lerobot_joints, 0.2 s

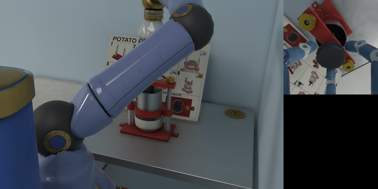R joints -114 -58 -80 86 -58 100 -74, 504 -132 232, 0 0 -100, -18 98 0, 57, tips 0 -36 147, 31 18 147, -31 19 147. Torso joints 542. Base. Camera -443 -235 510, 92 13 -37, 15 -99 3
{"j1.pos": -114.0, "j2.pos": -57.7, "j3.pos": -80.3, "j4.pos": 86.3, "j5.pos": -57.8, "j6.pos": 100.2, "j7.pos": -74.3, "grip.pos": 40, "thumb_x.pos": 0.0, "thumb_y.pos": -36.4, "thumb_z.pos": 147.0, "index_x.pos": 31.3, "index_y.pos": 18.0, "index_z.pos": 146.7, "middle_x.pos": -31.3, "middle_y.pos": 18.5, "middle_z.pos": 146.7, "t1.pos": 542.0, "forward.pos": 0.0, "left.pos": 0.0, "turn_left.pos": 0.0}

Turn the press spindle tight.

{"j1.pos": -113.9, "j2.pos": -57.3, "j3.pos": -80.7, "j4.pos": 86.3, "j5.pos": -57.4, "j6.pos": 99.8, "j7.pos": -72.2, "grip.pos": 39, "thumb_x.pos": 0.0, "thumb_y.pos": -34.4, "thumb_z.pos": 147.0, "index_x.pos": 29.9, "index_y.pos": 17.1, "index_z.pos": 146.7, "middle_x.pos": -30.3, "middle_y.pos": 17.6, "middle_z.pos": 146.7, "t1.pos": 541.9, "forward.pos": 0.0, "left.pos": -0.1, "turn_left.pos": 0.0}
